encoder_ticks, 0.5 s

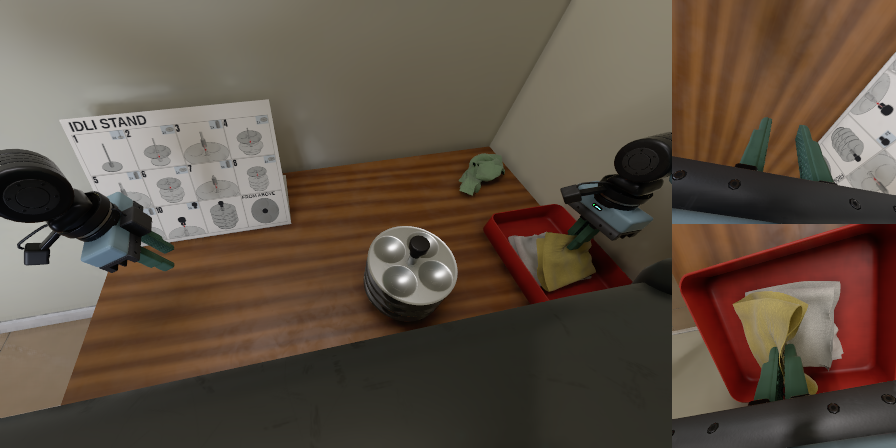R joints 113 88 -110 96 90 -80 98, 354 -572 90, -13 0 -99, 99 0 -13, 4. L joints 128 56 -122 114 100 -57 -30, 450 247 144, 5 -25 -97, 99 16 1, 29. Torso joints 459. Base. Camera 153 -14 567, 58 -12 -80, -20 -98 0
3333,3050,793,3138,3067,1140,3161,4,3508,2690,655,3341,3187,1395,1706,29,459,0,0,2048

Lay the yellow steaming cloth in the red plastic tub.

3281,2930,774,2999,3116,1149,3133,0,3508,2691,655,3341,3187,1395,1705,29,459,0,0,2048
